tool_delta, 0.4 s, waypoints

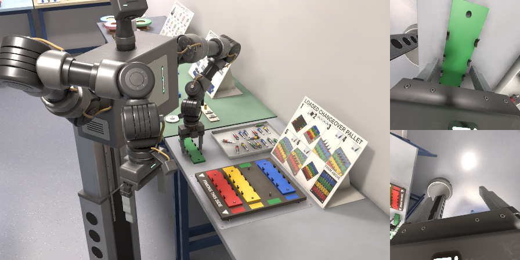R -117 645 820, 0 100 0, -52 0 -85, 110. L -29 1093 1777, 0 100 0, 94 0 34, 74. Base. Camera 1107, -1 49 87, 100 1 0

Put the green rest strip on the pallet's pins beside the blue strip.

R500500500 L500500499500501500471 B500500500
